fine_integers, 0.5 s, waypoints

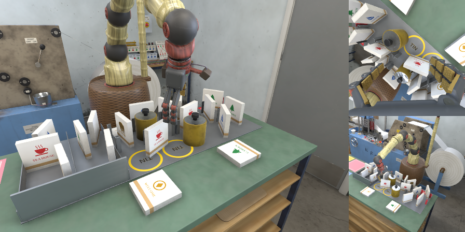R 662 8 192, -33 19 -92, 59 -73 -36, 132. Base. Camera 1180 -327 456, -76 48 -43, 53 85 1
66198,834,19175,-26485,-9751,3653,13200,0,0,0

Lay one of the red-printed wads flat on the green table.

61732,-4090,15400,-30611,-6616,8081,13200,5,3,0
